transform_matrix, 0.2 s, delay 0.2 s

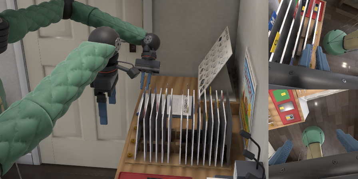R 625 -146 488, 0 0 -100, 0 -100 0, 110. L 654 448 267, -6 -64 -76, -100 -2 10, 14. Base. Camera 869 -1154 1081, -14 88 -46, 99 15 -2
right matrix: 1.000 -0.001 -0.002 0.625 -0.001 -1.000 -0.002 -0.146 -0.002 0.002 -1.000 0.488; gripper: 0.110
left matrix: 0.076 -0.995 -0.061 0.654 -0.764 -0.019 -0.644 0.448 0.640 0.095 -0.762 0.267; gripper: 0.014
base: 0.000 0.000 0.000

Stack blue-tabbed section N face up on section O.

left matrix: 0.072 -0.996 -0.057 0.649 -0.764 -0.019 -0.645 0.448 0.641 0.090 -0.762 0.218
